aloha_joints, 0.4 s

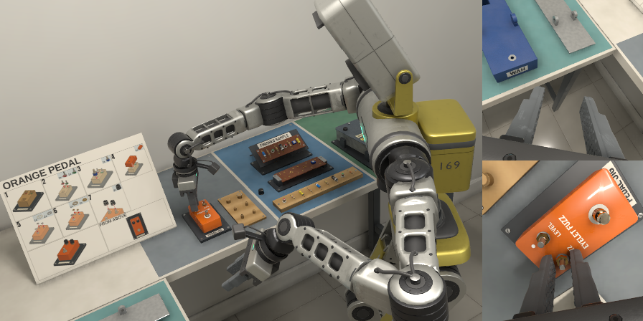R joints 80 13 -81 46 -102 88 -152, 594 -130 61, 0 0 -100, -8 100 0, 18. L joints 83 84 -90 137 -136 55 60, 438 277 162, 73 -10 -68, -14 -99 0, 39. Torso joints 431. Base. Camera 255 1098 982, 12 -84 -53, -99 -6 -14
[1.441, 1.472, -1.573, 2.399, -2.369, 0.965, 1.043, 0.36, 1.389, 0.225, -1.408, 0.806, -1.785, 1.532, -2.647, 0.16, 0.431, 0.000, 0.000, 0.000]

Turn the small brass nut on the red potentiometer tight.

[1.441, 1.472, -1.573, 2.399, -2.369, 0.965, 1.043, 0.36, 1.385, 0.222, -1.395, 0.804, -1.798, 1.538, -2.218, 0.11, 0.431, 0.000, 0.000, 0.000]
